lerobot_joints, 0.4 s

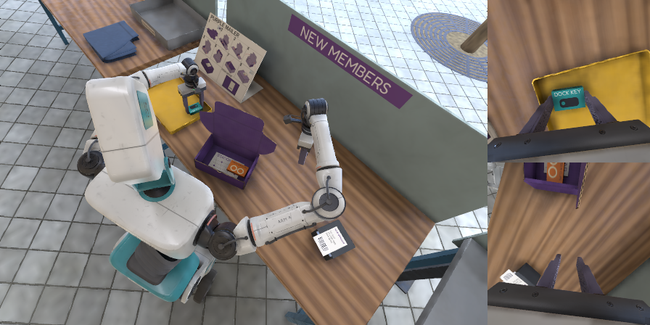R joints 122 45 -107 81 -78 106 -61, 501 -346 193, -1 -18 -98, 100 5 -2, 40. L joints 99 28 -108 55 -76 84 -93, 609 267 20, 0 0 -100, -89 46 0, 74. Torso joints 224. Base. Camera -86 -295 986, 48 16 -86, 47 -88 10
{"right_j1.pos": 122.3, "right_j2.pos": 45.4, "right_j3.pos": -106.8, "right_j4.pos": 80.5, "right_j5.pos": -77.5, "right_j6.pos": 106.4, "right_j7.pos": -61.3, "right_grip.pos": 31, "left_j1.pos": 99.1, "left_j2.pos": 28.4, "left_j3.pos": -108.0, "left_j4.pos": 54.8, "left_j5.pos": -75.7, "left_j6.pos": 83.9, "left_j7.pos": -92.9, "left_grip.pos": 58, "t1.pos": 223.8, "forward.pos": 0.0, "left.pos": 0.0, "turn_left.pos": 0.0}

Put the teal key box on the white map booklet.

{"right_j1.pos": 122.3, "right_j2.pos": 45.4, "right_j3.pos": -106.8, "right_j4.pos": 80.5, "right_j5.pos": -77.5, "right_j6.pos": 106.4, "right_j7.pos": -61.3, "right_grip.pos": 31, "left_j1.pos": 107.1, "left_j2.pos": 30.7, "left_j3.pos": -105.8, "left_j4.pos": 59.9, "left_j5.pos": -74.0, "left_j6.pos": 91.6, "left_j7.pos": -87.7, "left_grip.pos": 56, "t1.pos": 223.7, "forward.pos": -0.2, "left.pos": 0.0, "turn_left.pos": 0.0}
